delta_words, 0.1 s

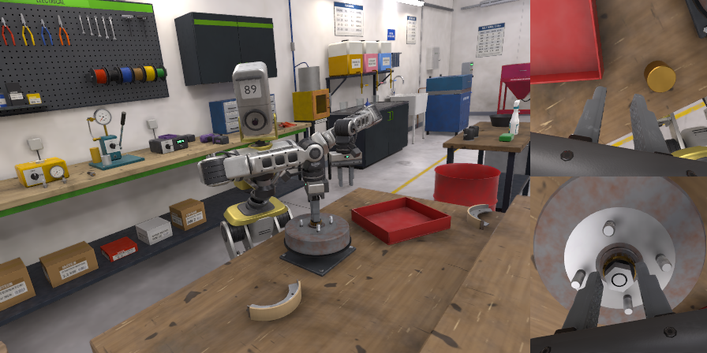R 118 424 944, 0 100 0, -1 0 100, 36. L 267 396 1150, 0 100 -1, -100 0 0, 27. Base. Camera 567, -3 28 96, 99 10 0

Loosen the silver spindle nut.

R right 0 cw 29 L right 0 B500500500
